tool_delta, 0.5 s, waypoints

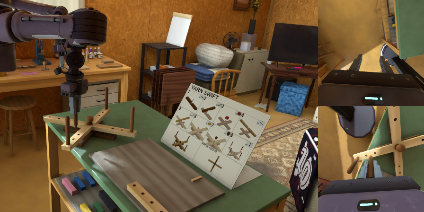R -298 476 1114, 0 100 -1, 40 0 92, 15. L -513 441 1657, 0 100 0, 29 0 -96, 52. Base. Camera 647, 3 36 93, 100 -9 0

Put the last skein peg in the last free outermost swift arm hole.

R683575502499500500485 L500499501 B500500500
